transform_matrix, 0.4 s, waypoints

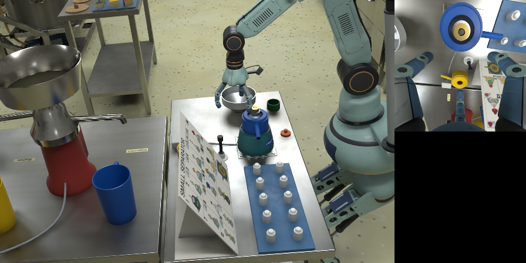R 385 -27 218, 0 -1 -100, 39 92 -1, 113, tips 0 -64 147, 56 33 146, -56 32 146. Base. Camera 488 1333 1063, 3 -82 -58, -100 2 -9
matrix: -0.921 0.389 -0.001 0.385 0.389 0.921 -0.007 -0.027 -0.002 -0.007 -1.000 0.218; gripper: 0.113; thumb: 0.000 -0.064 0.147; index: 0.056 0.033 0.146; middle: -0.056 0.032 0.146
base: 0.000 0.000 0.000

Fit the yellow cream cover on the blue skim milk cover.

matrix: -0.670 0.743 0.000 0.506 0.743 0.670 -0.001 -0.014 0.000 0.000 -1.000 0.259; middle: -0.056 0.032 0.147
